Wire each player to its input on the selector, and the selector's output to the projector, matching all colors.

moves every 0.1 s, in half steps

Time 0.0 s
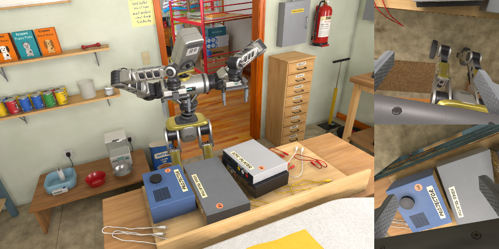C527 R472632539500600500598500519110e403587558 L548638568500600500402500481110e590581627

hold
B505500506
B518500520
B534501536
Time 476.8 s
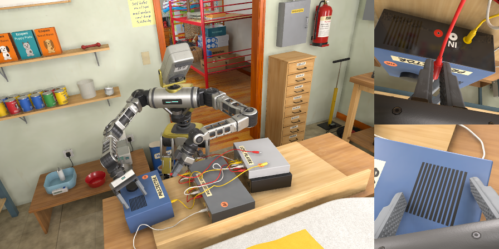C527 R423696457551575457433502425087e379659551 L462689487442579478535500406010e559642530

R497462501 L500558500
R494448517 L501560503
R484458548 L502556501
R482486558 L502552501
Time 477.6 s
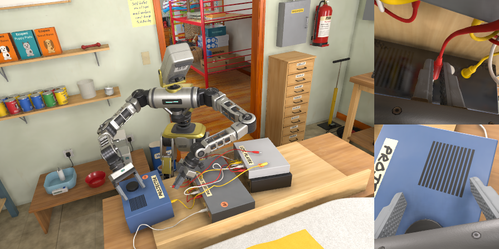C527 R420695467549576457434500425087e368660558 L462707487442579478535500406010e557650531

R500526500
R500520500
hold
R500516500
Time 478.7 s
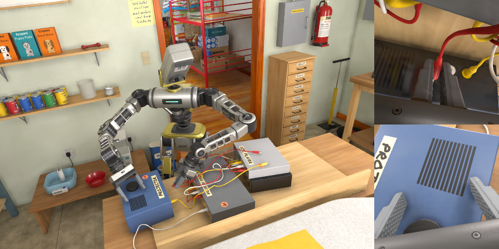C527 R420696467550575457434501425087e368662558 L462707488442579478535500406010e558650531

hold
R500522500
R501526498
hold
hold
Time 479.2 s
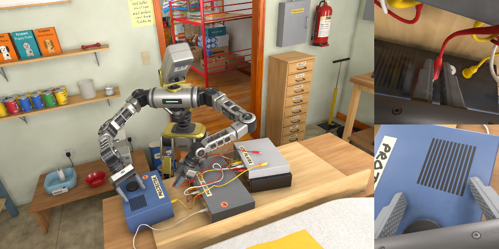C527 R420696467551574457434502425087e368662558 L462707488442579478535500406010e558650531

R500526500 L497506496506500487500
L494512495511500472500e454478470
L489514495514500460500
L489514495517500455500
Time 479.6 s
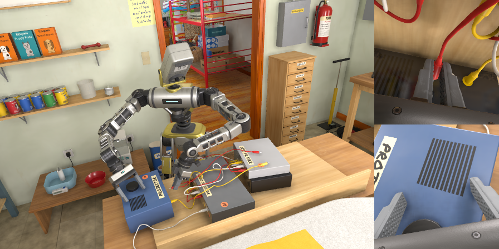C527 R420696467551574457434502425087e368662558 L461709487457589484535500406010e549647526

L490518493516500457500
L490520493512500466500
L487518494507500481500
L486512493503498493500
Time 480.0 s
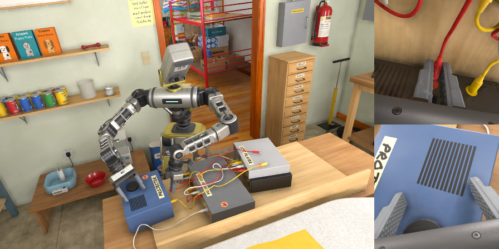C527 R420696467551574457434502425087e368662558 L458712486480598492535500406010e534645521

L484508492
L484504492500500500500
hold
L495502497
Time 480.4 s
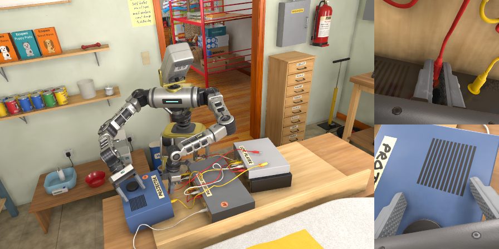C527 R420696467551574457434502425087e368662558 L456713485481598492536500407010e530645520

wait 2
R502528501 L487502494
R504530502 L479502493
R509536504 L474502490
R514542507 L474502490
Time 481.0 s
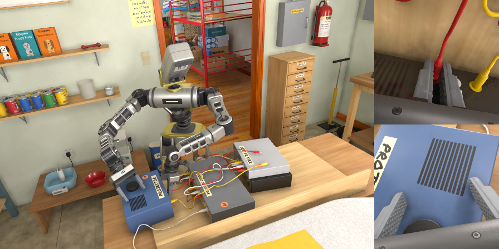C527 R420696467551574456434501425086e368662558 L455713485482598493536500407010e528645520

R514544507 L476502491
hold
hold
R514544507 L481502493
R514542507 L484502492
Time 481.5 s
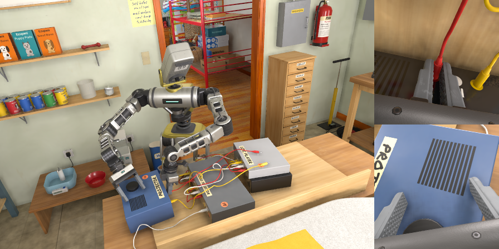C527 R420696467551573455433501425086e368662559 L454713485483598493536500407010e526645520

L484504492498500510500
L484504492496500514500
L484504492494500513500
hold
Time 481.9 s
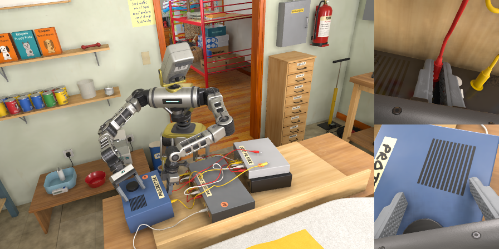C527 R420696467551573455433501426086e368662559 L454713485479597492536500407010e529646520

R514542509 L484502492498502504500
L484500492501502498500
L484500492503500495500
L484498492503500495500
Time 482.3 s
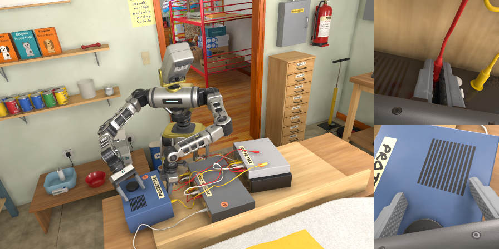C527 R420696467551573455433501426086e368662559 L454713484484599494536500407010e526645519

L484498492502500496500
hold
L484500492497500507500
L484500492495500511500
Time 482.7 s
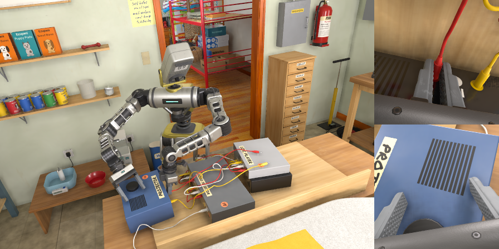C527 R420696467551573455433501426086e368662559 L454713484485599495536500407010e524645519

L484502492495502511500
L484502492495502511500
L482502492
L477500492
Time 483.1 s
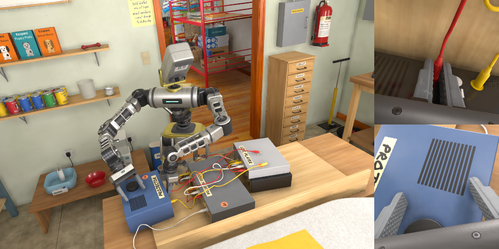C527 R420696467551573455433501426085e368662559 L454713484483598494535500406010e526645519

hold
hold
R514542509 L484502492
R510542507 L491502496
R505542509 L496502498
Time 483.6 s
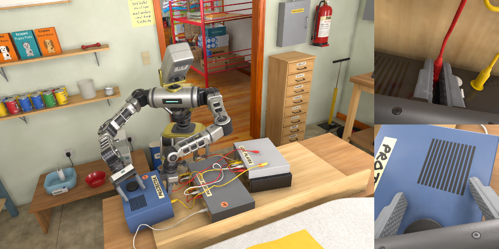C527 R420696467551573455433501426086e368662559 L454713484483598493535500406010e527645520

R500540509 L502502501
R498540510
L502500501
hold
hold
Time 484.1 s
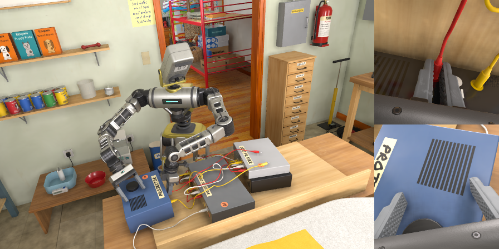C527 R420696467552573455433502426087e367663559 L454713484481598492535499406010e528646520

L504500502502500501514
hold
L503500499
hold
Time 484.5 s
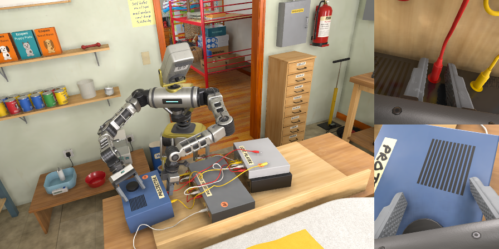C527 R420696467552573455433502426086e367663559 L455713485480598493535500406024e529645520

R499528506 L503490499
R500506504 L510470502
R498484504502496510460 L523446507498504499500
R498460504499496506460 L544428514500510496500
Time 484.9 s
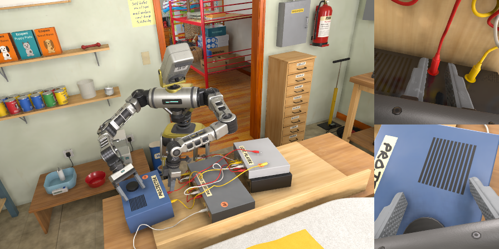C527 R420694467550575457434501425070e368661559 L458705486481598492534499406024e532642520

R484446519501492507460 L563416521501518494500
R463452551507484514469 L578412523500524491500
R441460579510478520500 L587416527498528490500
R428464592511472523500 L596426531499530488500
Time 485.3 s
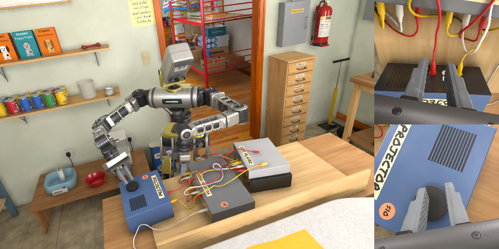C527 R411684479546582467443498418023e361655562 L475687491486599494516497401024e546633524

R425468600512468526500 L606440532499532488500e576468540
R422468601511468527500 L615456534499536488500e581478549
R421470602510468527500 L618466535497538488500e585484559
R420468601508468526500 L621468534495538487500
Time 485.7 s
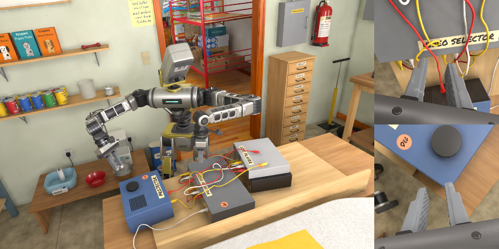C527 R394677501535592482464495407023e349648573 L499677498492600494490494401024e564628534

R420468600507468528500 L621470534495538487500
R420466600504468529500 L619470534495538487500
R420466600503468528500 L619466533493538488500
R419466597500468529500 L617462533492538489500
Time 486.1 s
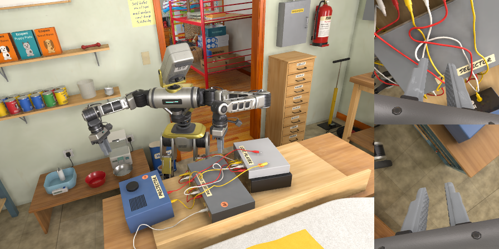C527 R377670521518598490488492401023e341643587 L524670505499599490463490408024e579629551

R419466597500466529500 L614458531492538489500
R418466596498466528500 L608454528492536489500
R419466593496468527500 L592456525493530492500
R423466590494468526500 L569466519494522495500
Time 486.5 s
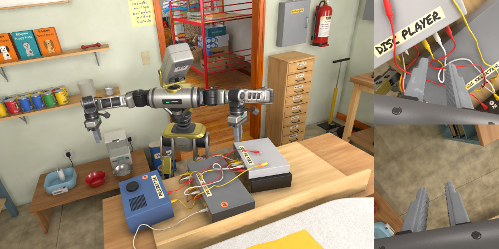C527 R360663541501599489514489402023e335638606 L545660511501599484441487420024e589633568

R436470576494472522500 L541482511497514496500
R452478555495480515500 L518492504
R470488532498488510500
hold
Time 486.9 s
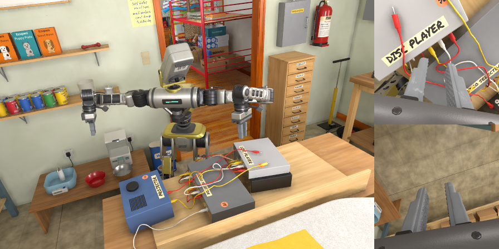C527 R351659552492599485528488405023e335635622 L548659512501599483438488423024e590634572

hold
hold
hold
hold
B500500505
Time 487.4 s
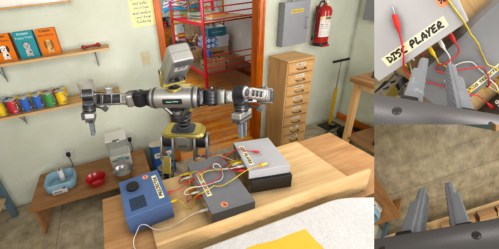C527 R351659551492599485528488405023e335635622 L548659512501599483438488422024e590634572

B500500515
B500500526
B500500536
L502502501 B500500545
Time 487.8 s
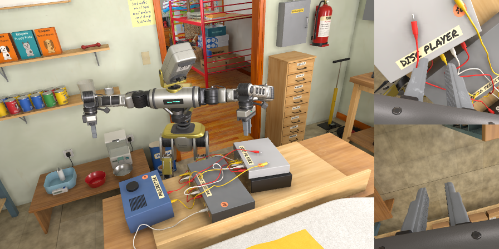C527 R357659542493599485536488407023e335635613 L557659520503599483445488417024e593634581

R501500498 B500500554
L502500501 B500500561
B500500568
B500500573
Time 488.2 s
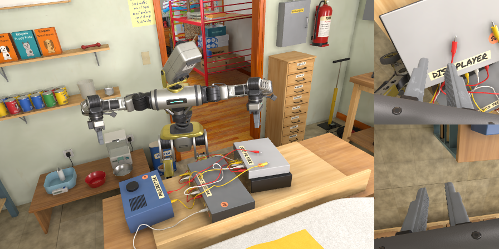C527 R371659525496599484550488414023e338635589 L571659536506599484459488410024e597634604

R502500501 B500500578
R503500500 L501500501 B500500580
B500500581
B500500581
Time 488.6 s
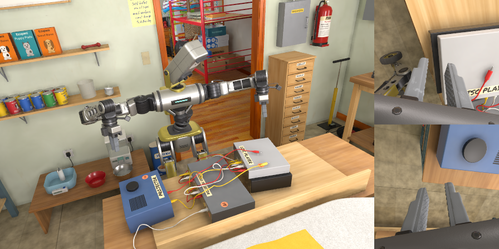C527 R398659503500599484571488430023e348635560 L589659566509599486484488402024e596634635

B500500580
B500500577
B500500572
B500500566
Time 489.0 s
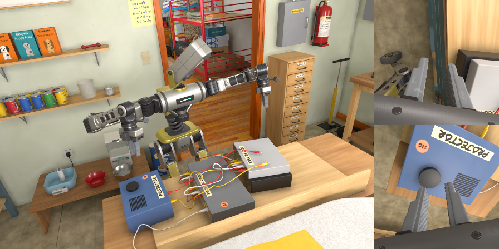C527 R425659491504599484584488448023e364635534 L597659595512599488506488401024e589634664

R498500501 B500500559
L499500498 B500500552
B500500543
B500500533
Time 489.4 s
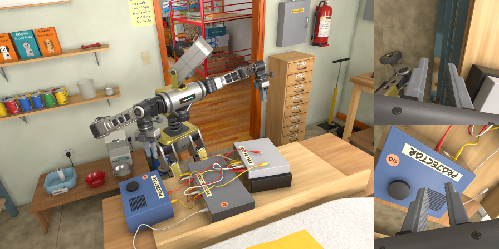C527 R444659486506599485591488461023e378635519 L599659614514599490521488403024e580634683

R498500499 L499500498 B500500522
B500500512
L500500498
R498500500
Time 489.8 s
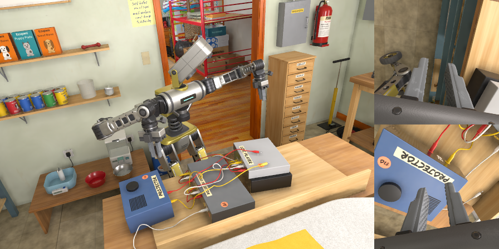C527 R448659486507599485592488464023e382635515 L599659618514599491524488404024e577634687

hold
hold
hold
E492500
E470500
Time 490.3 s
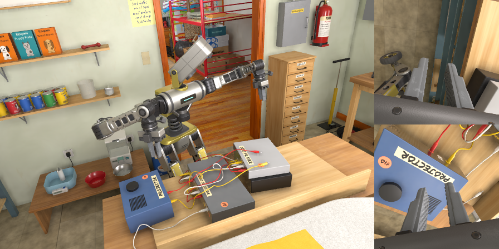C527 R447659486507599485592488464023e382635516 L599659618514599491524488404024e577634687

E437500
E404500
E378500
E366500
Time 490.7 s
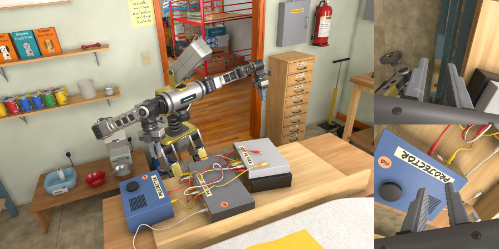C527 R447659486507599485592488464023e382635516 L599659618514599491524488404024e577634687

E369500
E388500
E420500
hold
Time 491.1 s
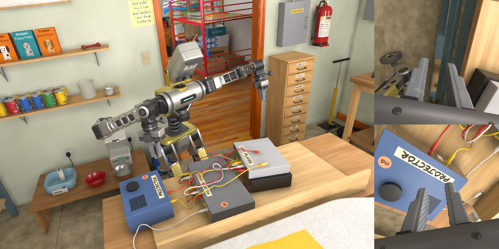C527 R447659486507599485592488464023e382635516 L599659618514599491524488404024e577634687

hold
hold
hold
hold
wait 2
